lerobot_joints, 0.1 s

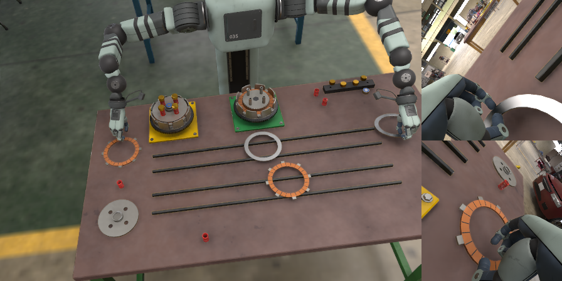R joints 140 102 47 107 63 20 -75, 420 -503 24, -1 0 -100, 97 -25 -1, 14, tips 14 21 90, 14 58 91, 5 36 63, -8 34 55. L joints 116 67 37 78 16 -3 -72, 591 489 22, 20 0 -98, -98 0 -20, 4, tips 14 -27 90, 15 -48 91, 5 -38 53, -8 -36 47. Torso joints 660. Base. Camera 1333 -166 1052, -63 -1 -78, 9 99 -9
{"right_j1.pos": 140.2, "right_j2.pos": 101.8, "right_j3.pos": 47.0, "right_j4.pos": 106.6, "right_j5.pos": 63.4, "right_j6.pos": 19.5, "right_j7.pos": -74.6, "right_grip.pos": 17, "right_thumb_x.pos": 13.9, "right_thumb_y.pos": 21.2, "right_thumb_z.pos": 90.2, "right_index_x.pos": 14.3, "right_index_y.pos": 58.5, "right_index_z.pos": 91.2, "right_middle_x.pos": 5.3, "right_middle_y.pos": 36.4, "right_middle_z.pos": 62.7, "right_ring_x.pos": -8.1, "right_ring_y.pos": 34.1, "right_ring_z.pos": 55.2, "left_j1.pos": 116.2, "left_j2.pos": 66.8, "left_j3.pos": 36.9, "left_j4.pos": 77.6, "left_j5.pos": 16.1, "left_j6.pos": -3.2, "left_j7.pos": -71.9, "left_grip.pos": 4, "left_thumb_x.pos": 14.4, "left_thumb_y.pos": -26.6, "left_thumb_z.pos": 90.5, "left_index_x.pos": 15.3, "left_index_y.pos": -47.9, "left_index_z.pos": 91.2, "left_middle_x.pos": 5.2, "left_middle_y.pos": -37.7, "left_middle_z.pos": 53.3, "left_ring_x.pos": -8.5, "left_ring_y.pos": -35.5, "left_ring_z.pos": 46.8, "t1.pos": 660.1, "forward.pos": 0.0, "left.pos": 0.0, "turn_left.pos": 0.0}

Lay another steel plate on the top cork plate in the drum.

{"right_j1.pos": 140.2, "right_j2.pos": 101.7, "right_j3.pos": 46.8, "right_j4.pos": 106.5, "right_j5.pos": 63.2, "right_j6.pos": 19.5, "right_j7.pos": -74.7, "right_grip.pos": 17, "right_thumb_x.pos": 13.9, "right_thumb_y.pos": 21.2, "right_thumb_z.pos": 90.3, "right_index_x.pos": 14.3, "right_index_y.pos": 58.6, "right_index_z.pos": 91.2, "right_middle_x.pos": 6.0, "right_middle_y.pos": 36.5, "right_middle_z.pos": 62.2, "right_ring_x.pos": -8.1, "right_ring_y.pos": 34.1, "right_ring_z.pos": 55.3, "left_j1.pos": 119.0, "left_j2.pos": 68.2, "left_j3.pos": 36.6, "left_j4.pos": 86.3, "left_j5.pos": 17.9, "left_j6.pos": 3.7, "left_j7.pos": -70.7, "left_grip.pos": 0, "left_thumb_x.pos": 15.5, "left_thumb_y.pos": -36.1, "left_thumb_z.pos": 85.8, "left_index_x.pos": 16.5, "left_index_y.pos": -39.9, "left_index_z.pos": 86.8, "left_middle_x.pos": 5.3, "left_middle_y.pos": -37.7, "left_middle_z.pos": 53.3, "left_ring_x.pos": -8.5, "left_ring_y.pos": -35.5, "left_ring_z.pos": 46.7, "t1.pos": 660.1, "forward.pos": 0.1, "left.pos": 0.0, "turn_left.pos": 0.0}
